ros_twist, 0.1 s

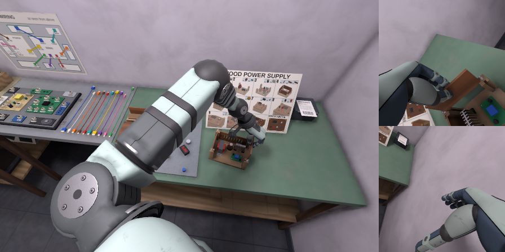R 332 -454 549, 0 0 -100, 100 0 0, 81, tips 13 -10 103, 18 89 104, 3 90 105, -11 90 102. L 580 135 129, 1 -1 -100, -44 90 -1, 0, tips 12 -33 105, 20 -45 106, 6 -46 105, -8 -36 47. Base. Head 43 52. Camera 109 51 765, 45 42 -79, 69 -73 0

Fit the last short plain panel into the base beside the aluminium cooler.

right_twist: {linear: {x: 0.000, y: 0.000, z: 0.000}, angular: {x: 0.00, y: 0.00, z: 0.00}}
right_gripper: {position: 0.081}
right_thumb: {thumb_x: 0.000, thumb_y: 0.000, thumb_z: 0.000}
right_index: {index_x: 0.000, index_y: 0.000, index_z: 0.000}
right_middle: {middle_x: 0.000, middle_y: 0.000, middle_z: 0.000}
right_ring: {ring_x: 0.000, ring_y: 0.000, ring_z: 0.000}
left_twist: {linear: {x: 0.000, y: 0.008, z: -0.009}, angular: {x: 0.00, y: 0.14, z: -0.02}}
left_gripper: {position: 0.000}
left_thumb: {thumb_x: 0.000, thumb_y: 0.000, thumb_z: 0.000}
left_index: {index_x: 0.000, index_y: 0.000, index_z: 0.000}
left_middle: {middle_x: 0.000, middle_y: 0.000, middle_z: 0.000}
left_ring: {ring_x: 0.000, ring_y: 0.000, ring_z: 0.000}
cmd_vel: {linear: {x: 0.000, y: 0.000}, angular: {z: 0.00}}
head: {pan: 0.00, tilt: 0.00}
